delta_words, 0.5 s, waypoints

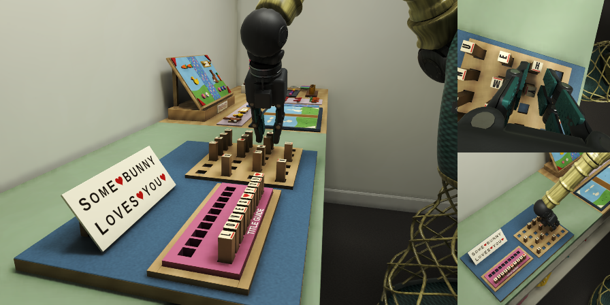R 93 190 781, 12 91 41, 96 -1 -27, 26. Camera 1036, 0 30 95, 100 -1 0

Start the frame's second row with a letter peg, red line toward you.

R up 1 tipaway 0 close 21
